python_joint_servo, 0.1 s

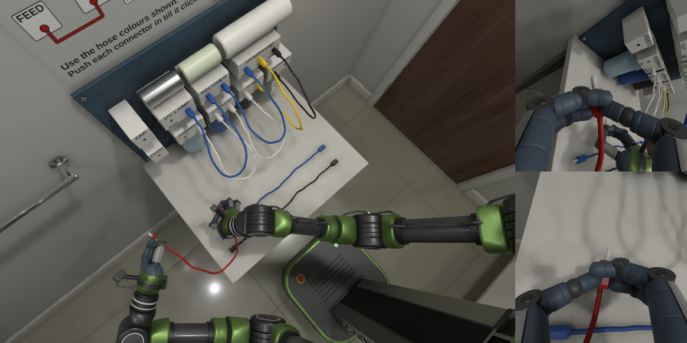R joints -46 31 81 7 -67 112, 601 237 52, 63 -6 -78, 12 -98 18, 0, tips 0 -8 128, 12 -3 127, -12 15 132. L joints 44 26 87 103 -97 83, 622 428 185, 74 -53 -42, -5 -66 74, 0, tips 0 7 128, 12 2 127, -12 -15 132. Torso joints 557. Base. Camera 417 254 991, 20 -20 -96, -65 -76 2
right.servo_j([-0.804, 0.540, 1.410, 0.121, -1.176, 1.946])
right.gripper.move(0.000)
right.move_thumb(0.000, -0.008, 0.128)
right.move_index(0.012, -0.003, 0.127)
right.move_middle(-0.012, 0.015, 0.132)
left.servo_j([0.775, 0.454, 1.517, 1.800, -1.693, 1.441])
left.gripper.move(0.000)
left.move_thumb(0.000, 0.007, 0.128)
left.move_index(0.012, 0.002, 0.127)
left.move_middle(-0.012, -0.015, 0.132)
torso.move(0.557)
base.move(0.000, 0.000, 0.000)

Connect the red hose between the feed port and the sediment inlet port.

right.servo_j([-0.793, 0.749, 1.096, 0.143, -1.192, 1.799])
right.move_thumb(0.000, 0.005, 0.122)
right.move_index(0.012, -0.009, 0.122)
right.move_middle(-0.012, -0.008, 0.114)
left.servo_j([0.720, 0.584, 1.286, 1.876, -1.735, 1.391])
left.move_thumb(0.000, -0.004, 0.122)
left.move_index(0.012, 0.008, 0.122)
left.move_middle(-0.012, 0.009, 0.114)
